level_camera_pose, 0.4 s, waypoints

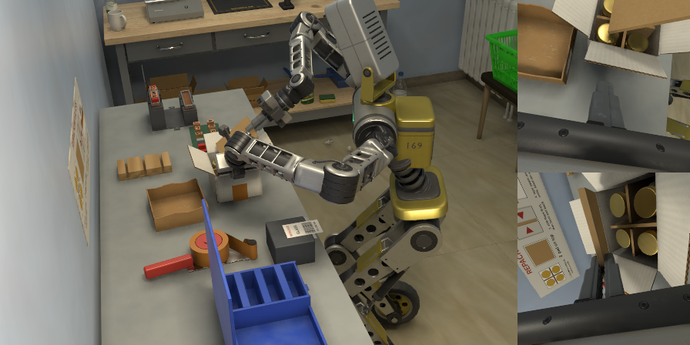R -75 890 1718, -78 59 -19, 58 81 14, 5. L -126 929 1527, -16 77 62, 97 0 24, 0. Base. Camera 1096, -3 52 85, 100 6 0
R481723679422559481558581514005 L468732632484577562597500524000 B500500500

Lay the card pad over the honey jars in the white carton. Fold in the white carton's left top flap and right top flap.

R481723679421557480556582514000
